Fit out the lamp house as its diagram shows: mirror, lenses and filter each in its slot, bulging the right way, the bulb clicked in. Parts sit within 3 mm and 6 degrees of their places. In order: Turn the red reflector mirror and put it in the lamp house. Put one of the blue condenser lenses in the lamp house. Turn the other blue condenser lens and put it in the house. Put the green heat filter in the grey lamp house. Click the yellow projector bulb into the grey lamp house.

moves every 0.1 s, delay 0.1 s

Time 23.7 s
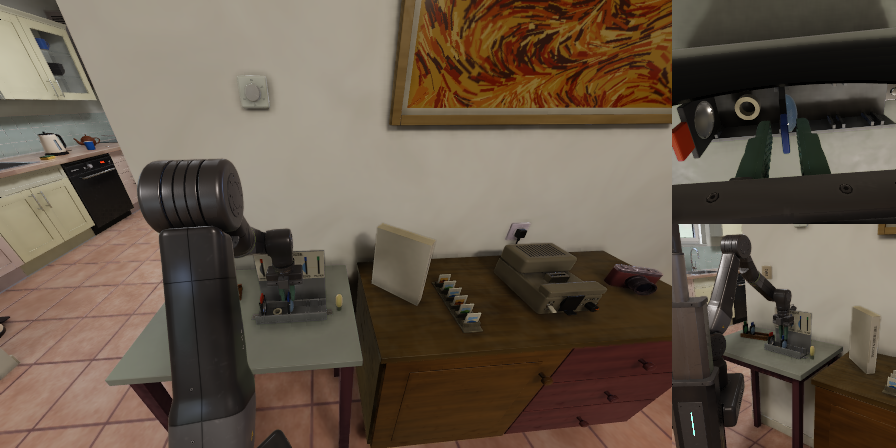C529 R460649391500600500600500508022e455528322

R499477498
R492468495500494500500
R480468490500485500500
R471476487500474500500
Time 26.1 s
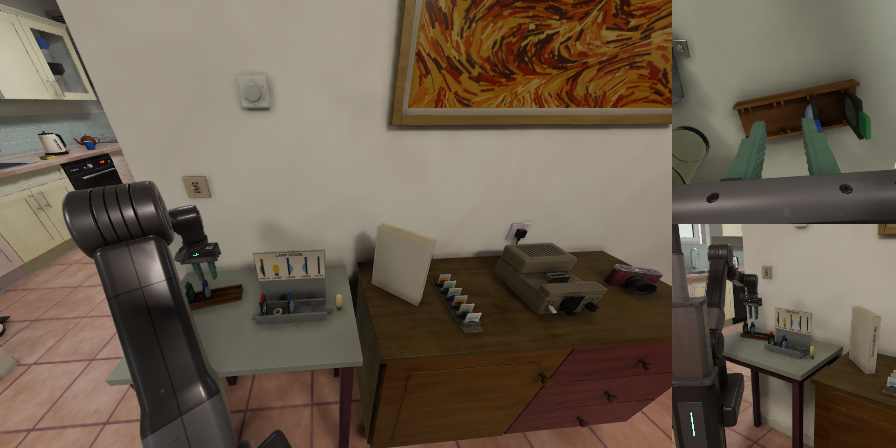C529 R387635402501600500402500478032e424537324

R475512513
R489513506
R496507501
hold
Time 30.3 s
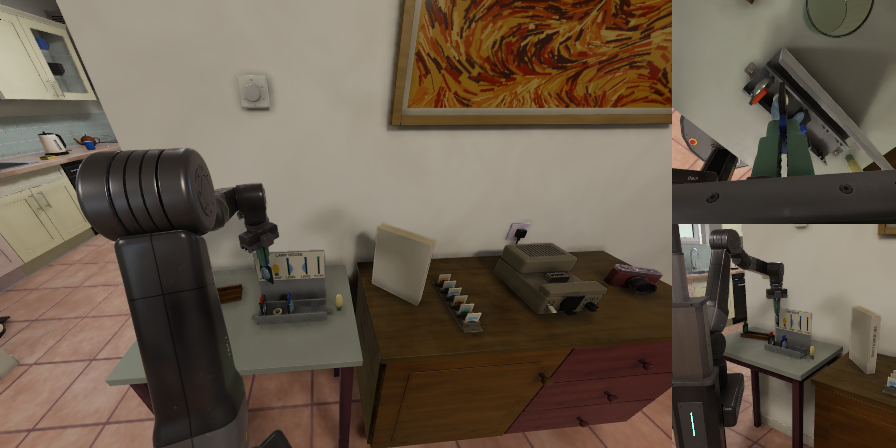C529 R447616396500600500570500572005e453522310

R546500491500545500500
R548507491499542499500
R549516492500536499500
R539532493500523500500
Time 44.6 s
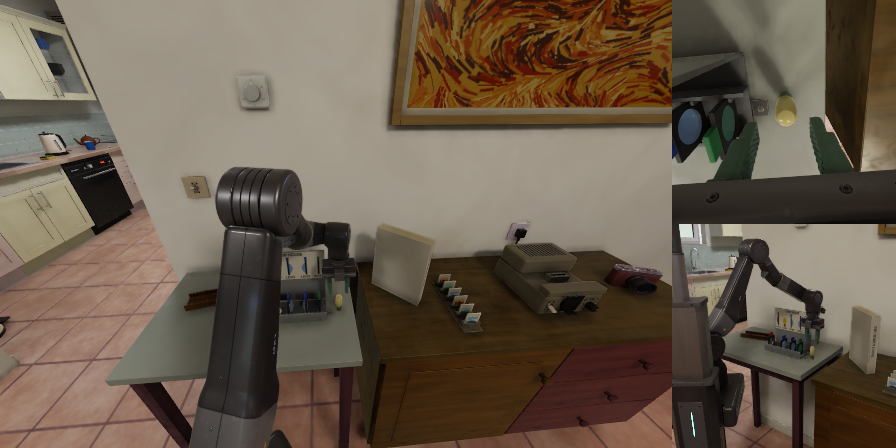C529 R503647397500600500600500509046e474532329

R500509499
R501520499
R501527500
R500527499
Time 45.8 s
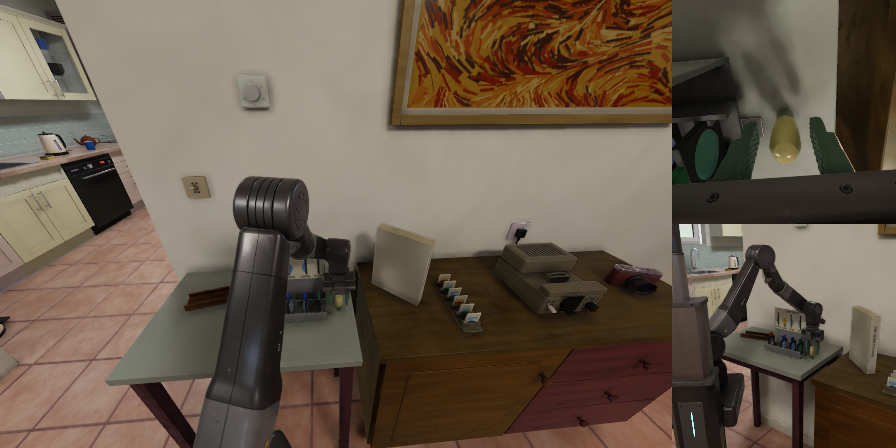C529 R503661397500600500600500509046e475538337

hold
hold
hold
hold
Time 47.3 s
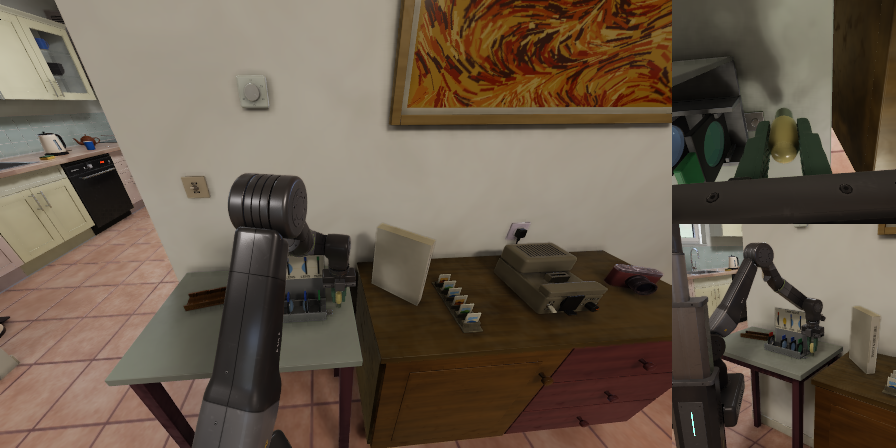C529 R503655397500600500600500509023e475535333

R490443498
R479448496
R462462494
R449476493
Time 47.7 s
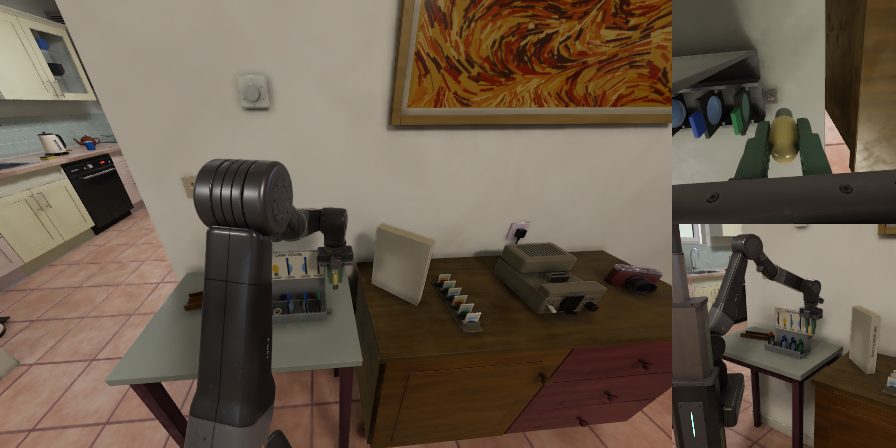C529 R497629397500600501600500509023e469525318

R442489492
R440497491
R440501492
R441504492
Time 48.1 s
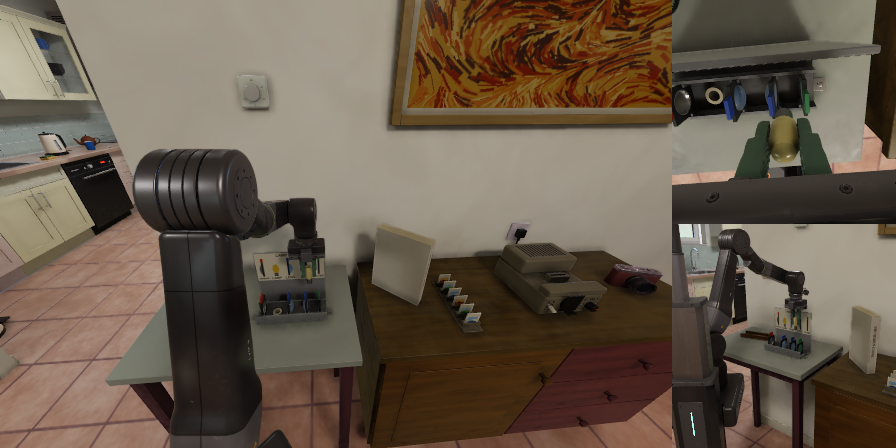C529 R475625394501600500600499509023e462523313

R446515492
R453528493
R469544495
R484551497
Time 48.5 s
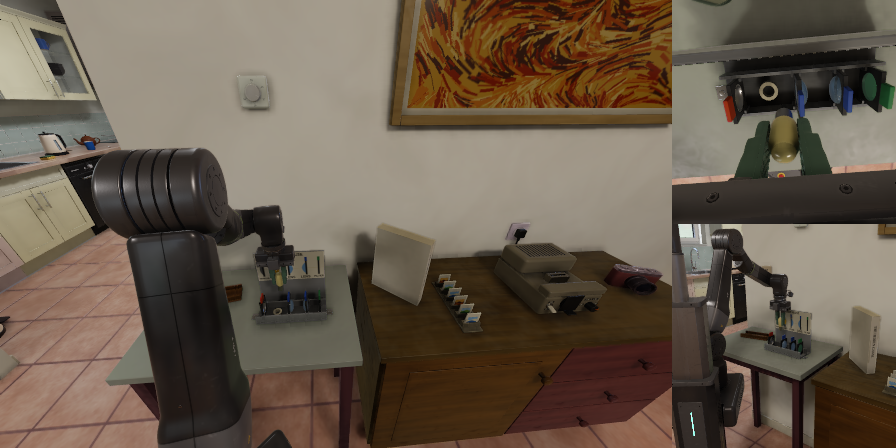C529 R452632391501600500600499509023e453523313

R495546499
R499533499
R501517498
hold
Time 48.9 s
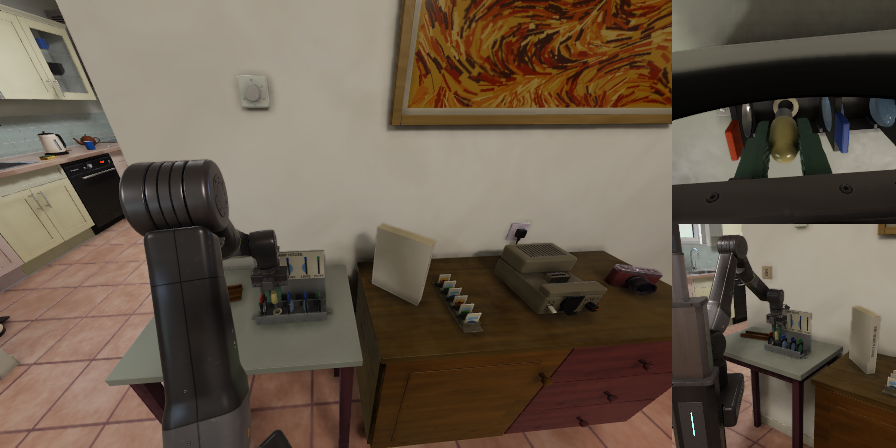C529 R448651390500600500600500509023e449529322

R500499499
hold
hold
R501501499
R501503499
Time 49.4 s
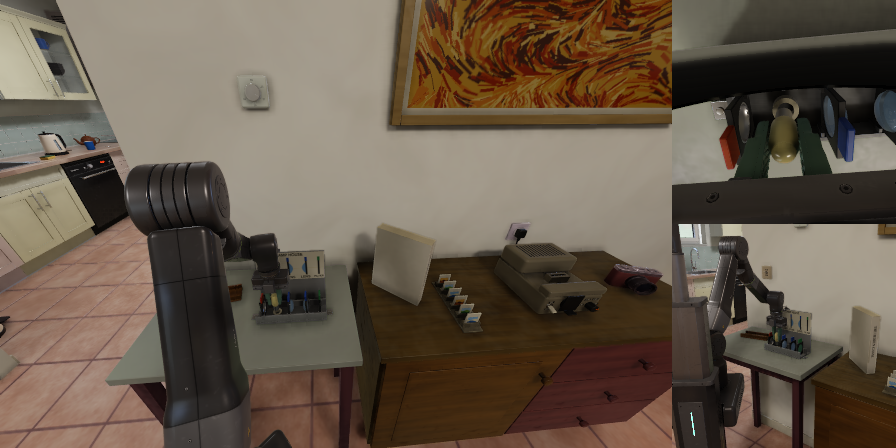C529 R448653390500600500600500509023e449529323

R501506499
R500508499
R500508498
R500507498
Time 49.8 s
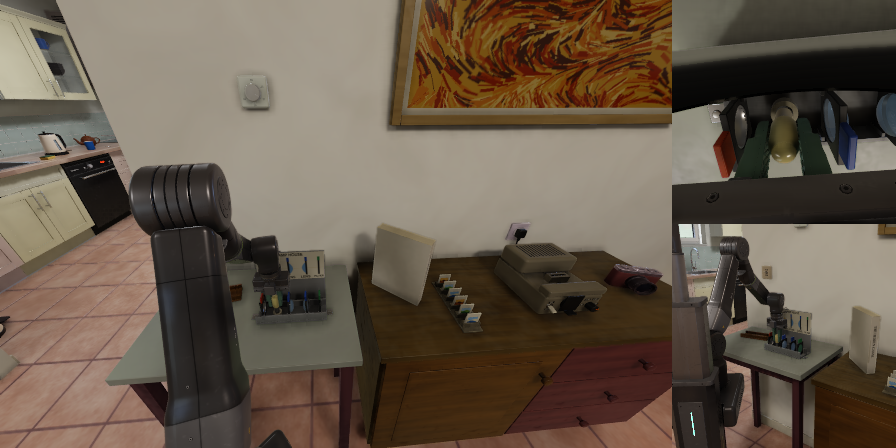C529 R448655390500600500600500509023e449530325

R500506499
R500506499
hold
hold
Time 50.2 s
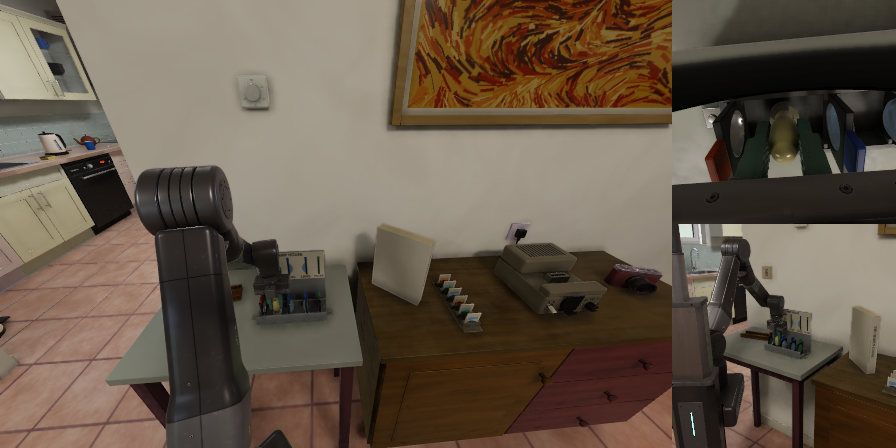C529 R449659390500600500600500509023e448532327

R500502499
R500504499
R500506499
R500509499
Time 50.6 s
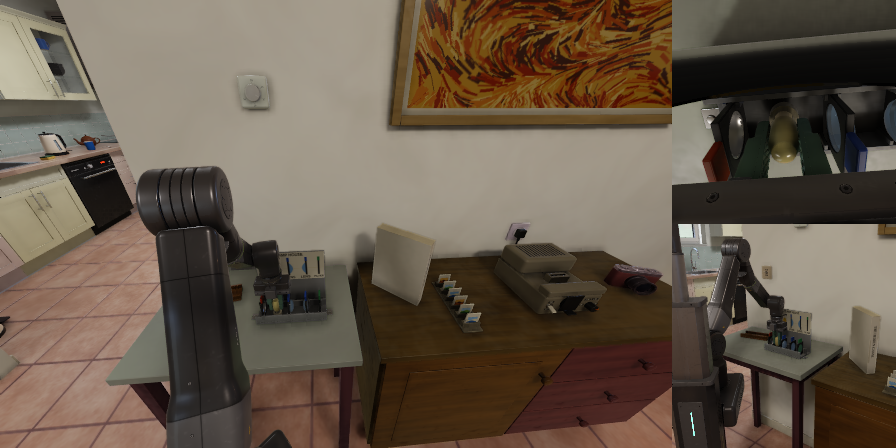C529 R449659390500600500600500509023e448532328

R500511499
R500512499
R499513499
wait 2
R500509499
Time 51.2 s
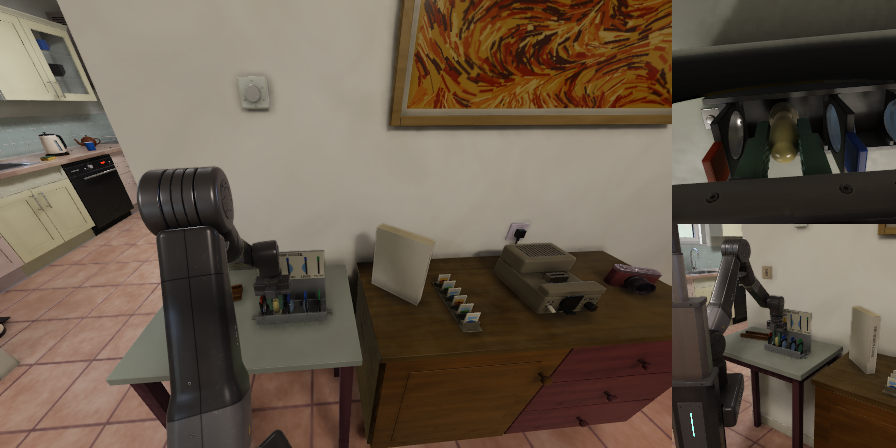C529 R448659391500600500600500509023e448532329

R500504499
R500501499
R500498499
R499497499
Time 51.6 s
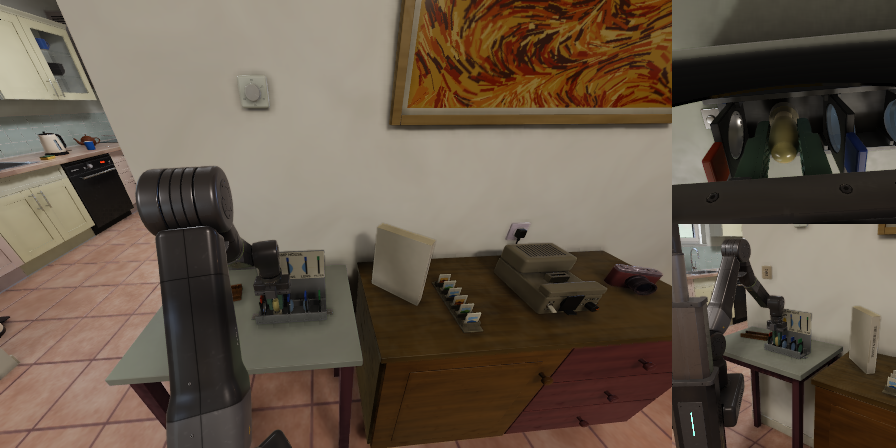C529 R449659390500600500600500509023e448532327

hold
hold
R500497499500500500510
hold
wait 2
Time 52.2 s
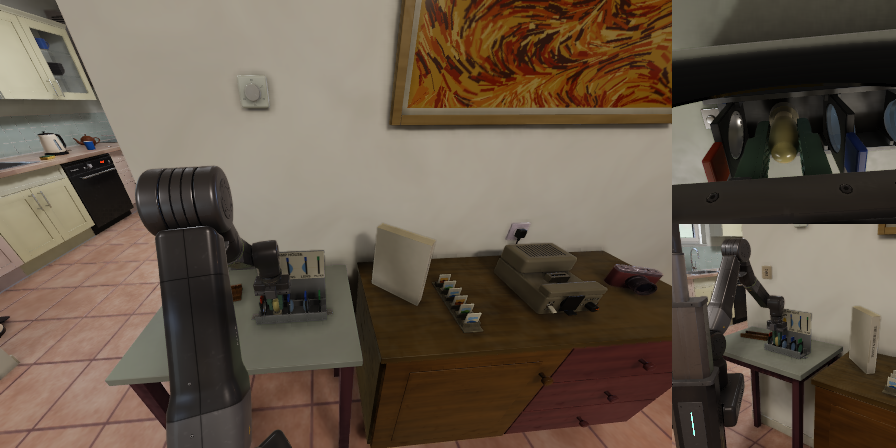C529 R449659390500600500600500509024e448532327

hold
hold
R500493499
R500482499
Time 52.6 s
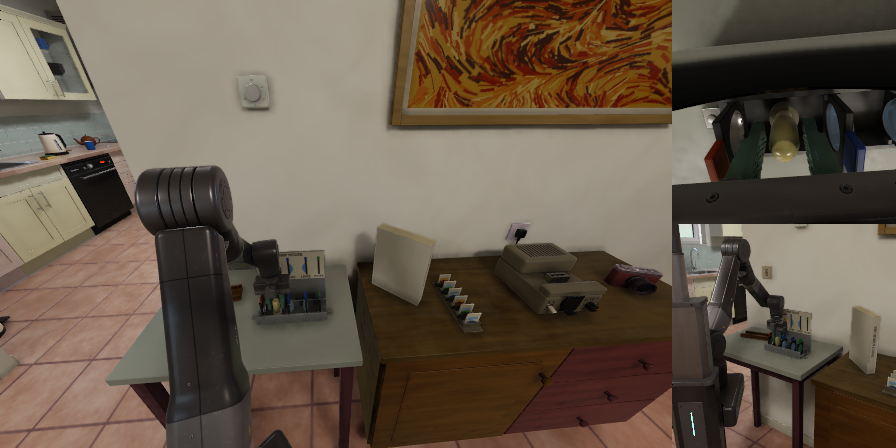C529 R449658390500600500600500509033e448531327

R500469498
R500459497
R500454493500500500540
R501454487500500500540
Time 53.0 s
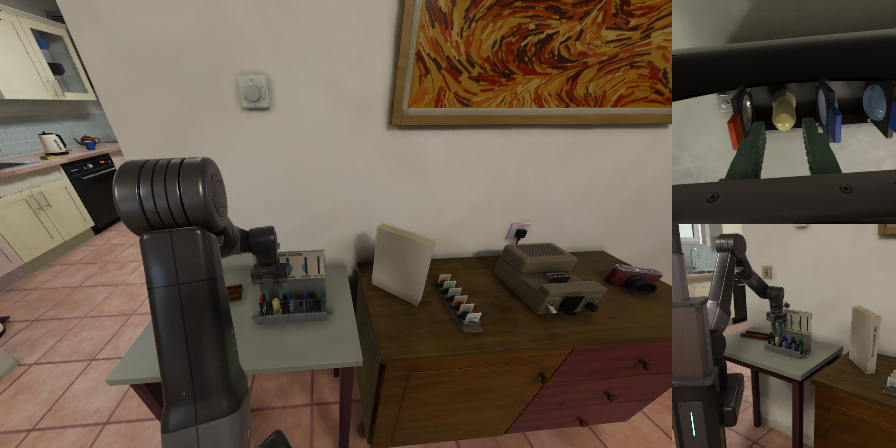C529 R449644389500600500600500509033e450527320

R501460485500500500540
R501470486500500500540
R500481491500500500540
R500492496499500500540
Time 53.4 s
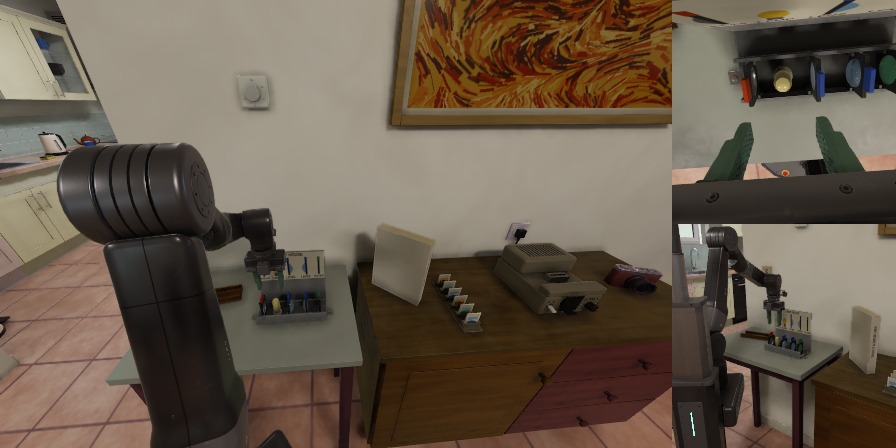C529 R449629384500600501600500509068e453521307

R500498499499500500537
hold
hold
hold
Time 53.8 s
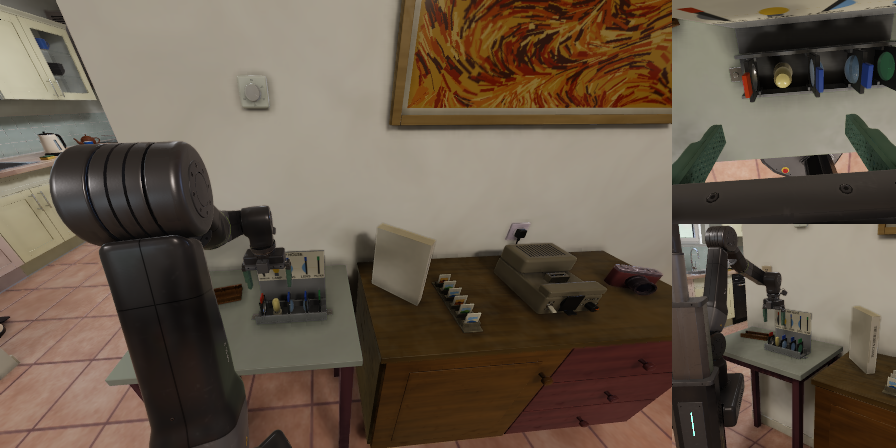C529 R449628384500600500600500509110e454520305

hold
hold
hold
hold
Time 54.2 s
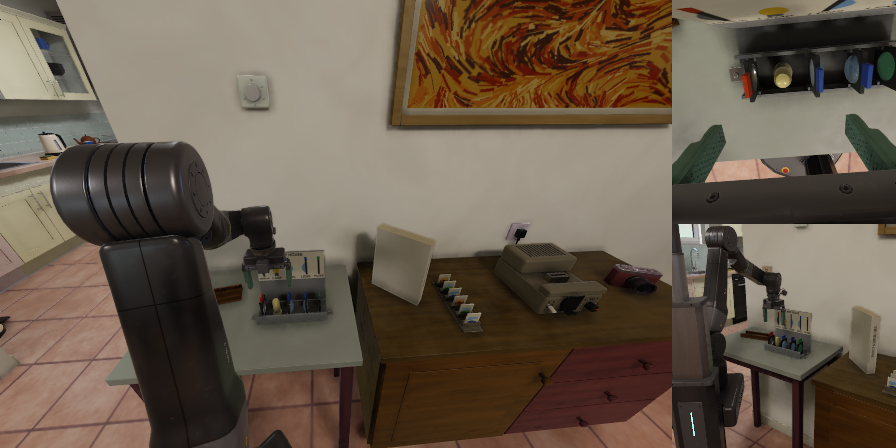C529 R449628384500600500600500509110e454520305

hold
hold
hold
hold
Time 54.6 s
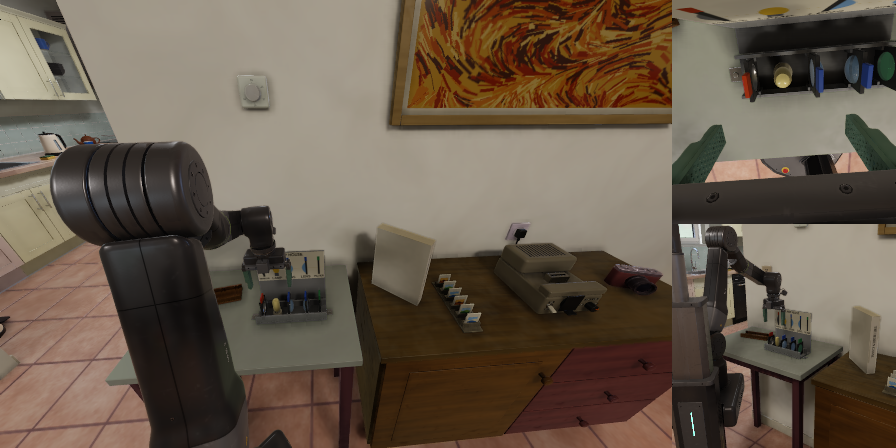C529 R449628384500600500600500509110e454520305

done
